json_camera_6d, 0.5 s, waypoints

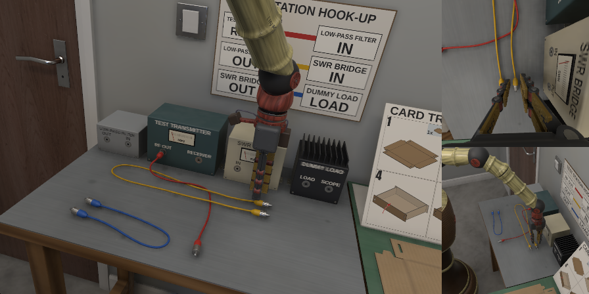R 91 100 796, -10 88 46, 27 -42 87, 25. Camera 495, 11 -88 -46
{"arm": {"position": [0.091, 0.100, 0.796], "rotation": [-0.958, -0.209, 0.197, 0.269, -0.419, 0.867], "gripper": 0.025}}

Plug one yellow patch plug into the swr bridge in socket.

{"arm": {"position": [0.087, 0.122, 0.807], "rotation": [-0.959, -0.198, 0.202, 0.269, -0.424, 0.865], "gripper": 0.024}}
